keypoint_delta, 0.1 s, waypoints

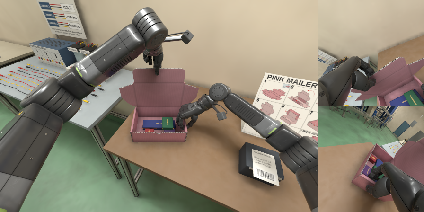R 122 510 406, -5 100 0, -100 -5 1, 9, tips 15 34 124, 24 58 126, 6 59 126, -10 40 66, -21 39 60. L -7 274 509, 0 99 11, -1 11 -99, 4, tips 15 -36 124, 24 -55 126, 6 -56 125, -10 -40 66, -21 -39 60. Base. Head 0 42. Camera 574, 0 68 73, 100 0 0

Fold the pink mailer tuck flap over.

R501501500495500500504500500t500503500i500497499m500498499r501500500l500500500 L500500501501500504501502495t500496500i500505499m500505500r500500500l500500500 B500500500 E504498
